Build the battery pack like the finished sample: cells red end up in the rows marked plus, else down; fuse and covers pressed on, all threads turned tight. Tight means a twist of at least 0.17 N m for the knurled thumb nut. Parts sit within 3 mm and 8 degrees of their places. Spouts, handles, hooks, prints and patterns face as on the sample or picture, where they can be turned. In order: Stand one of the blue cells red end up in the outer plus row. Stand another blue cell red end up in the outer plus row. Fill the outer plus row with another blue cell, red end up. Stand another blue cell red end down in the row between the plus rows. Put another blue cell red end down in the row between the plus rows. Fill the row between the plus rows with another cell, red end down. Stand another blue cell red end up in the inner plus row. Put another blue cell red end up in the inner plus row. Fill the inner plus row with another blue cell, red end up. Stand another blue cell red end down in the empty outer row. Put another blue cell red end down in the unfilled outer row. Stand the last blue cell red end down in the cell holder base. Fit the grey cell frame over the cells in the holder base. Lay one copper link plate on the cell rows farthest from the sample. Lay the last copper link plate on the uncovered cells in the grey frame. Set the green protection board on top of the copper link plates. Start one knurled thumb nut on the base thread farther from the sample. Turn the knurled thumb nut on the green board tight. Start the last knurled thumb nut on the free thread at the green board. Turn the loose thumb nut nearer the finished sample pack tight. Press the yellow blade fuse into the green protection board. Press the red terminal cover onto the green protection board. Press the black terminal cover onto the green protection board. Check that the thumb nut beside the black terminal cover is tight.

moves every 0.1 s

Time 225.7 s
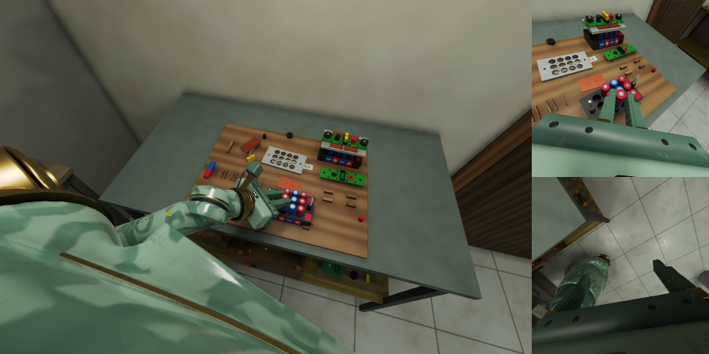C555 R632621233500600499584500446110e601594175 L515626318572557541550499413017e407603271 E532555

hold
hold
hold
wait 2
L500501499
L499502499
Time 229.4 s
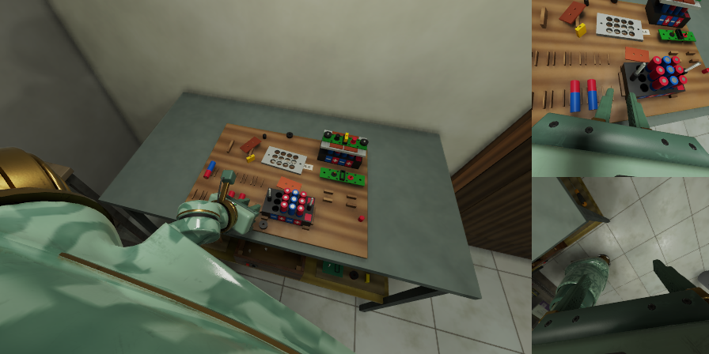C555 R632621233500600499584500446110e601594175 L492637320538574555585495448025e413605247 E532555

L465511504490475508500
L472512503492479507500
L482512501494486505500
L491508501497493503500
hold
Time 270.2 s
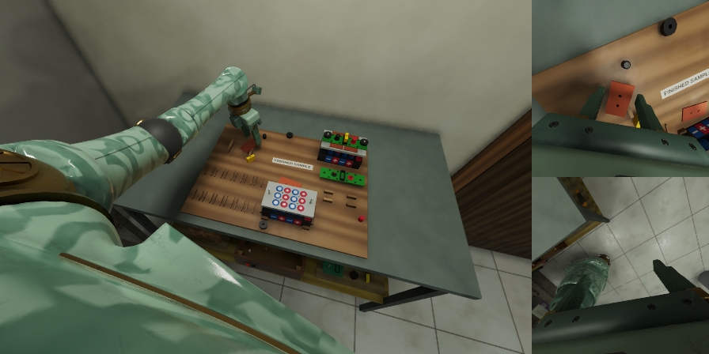C555 R632621233500600499584500446110e601594175 L491645390524597497562482424054e448582327 E532555

L501507499498501495500
L502507499
L501505499
L500502499500500500460
L499500499500500500460
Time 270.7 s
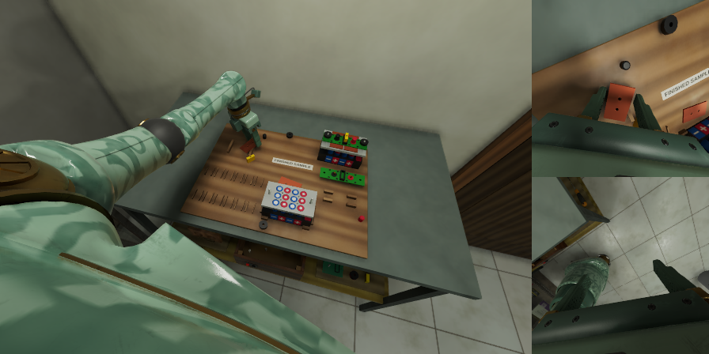C555 R632621233500600499584500446110e601594175 L492648390527596495561479424041e449582327 E532555

L500499500500500500460
L500499500500500500490
L500498499500500500490
L499492497500499500490
L500485492500498501500
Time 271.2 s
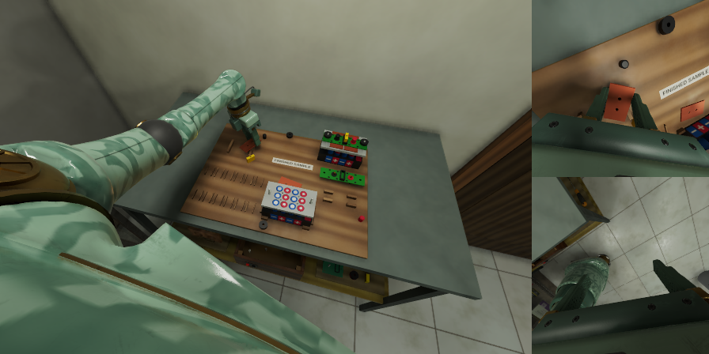C555 R632621233500600499584500446110e601594175 L492646389526596496562480424041e448583326 E532555

L506481477499493503500
L514479461499489505500
L518477451499488506500
L519477449498487506500
L520478449498486506500
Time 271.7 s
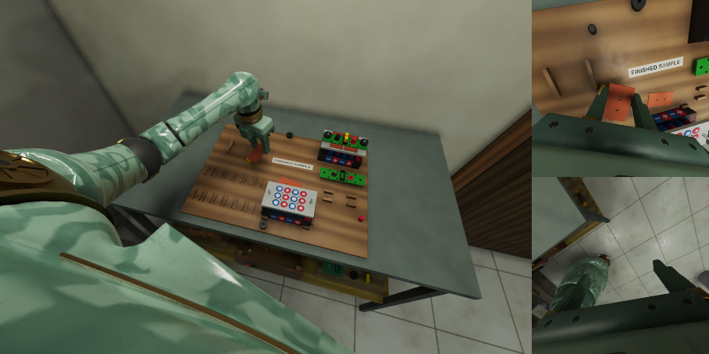C555 R632621233500600499584500446110e601594175 L499634367517599500578486439041e436589320 E532555

L520477449498486506500
L520477448498487506500e503499502
L520478449498487506500
L520482450498486506500
L519488452498486506500
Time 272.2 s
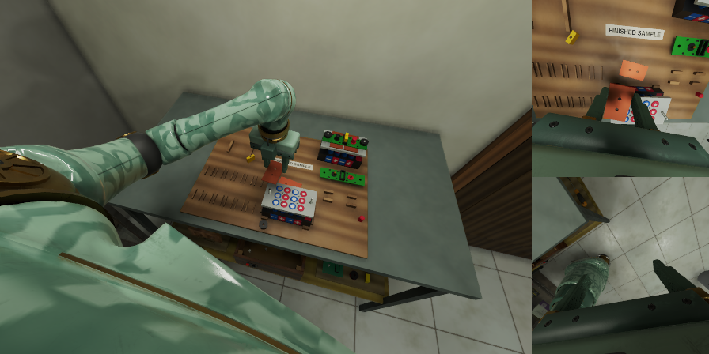C555 R632621233500600499584500446110e601594175 L510624339506600501592495461041e438587322 E532555

L515504460498488505500
L511519471498490505500
L506522484499493503500e510513491
L502516494
L500508498500499500500
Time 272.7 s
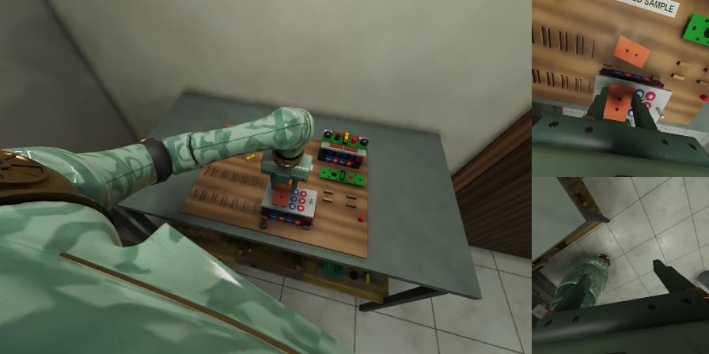C555 R632621233500600499584500446110e601594175 L513632328500600500596500473041e443590320 E532555

hold
hold
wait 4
L500500500
L500501500
L500503500
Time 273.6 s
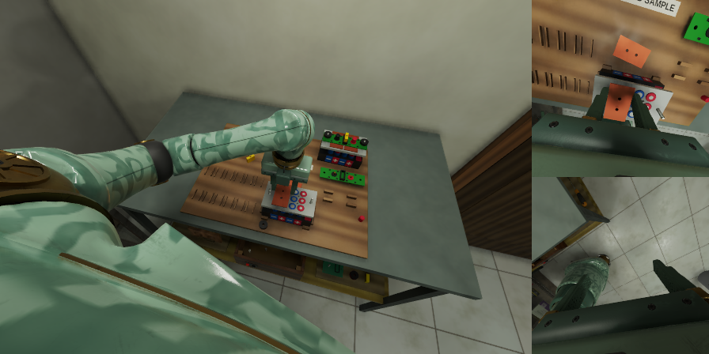C555 R632621233500600499584500446110e601594175 L514632328500600500596500473041e443590320 E532555

L500504500
L499503500
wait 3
L500500499500500500510
L500500499500500500507
hold
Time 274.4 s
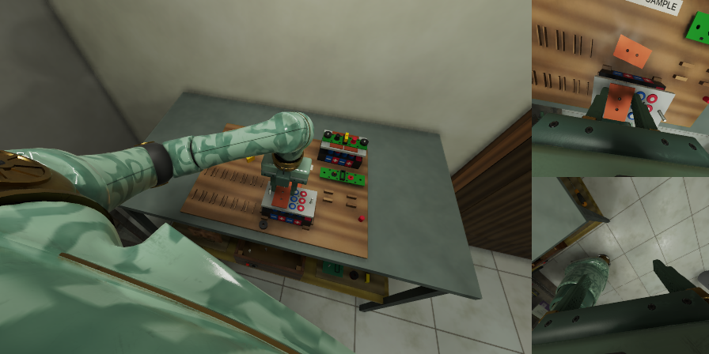C555 R632621233500600499584500446110e601594175 L513633328500600500596500474041e443591319 E532555

L500500500
hold
hold
L500496500
L500490500
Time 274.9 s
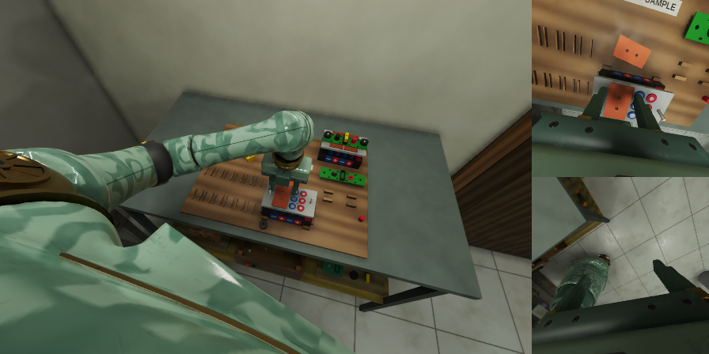C555 R632621233500600499584500446110e601594175 L514632329500600500596500473048e443591320 E532555

L503489508500502500500
L509492523500507500500
L513502532500510500536e519501500
L513515532500511500500e521507494
L510527524500509500500e518511490
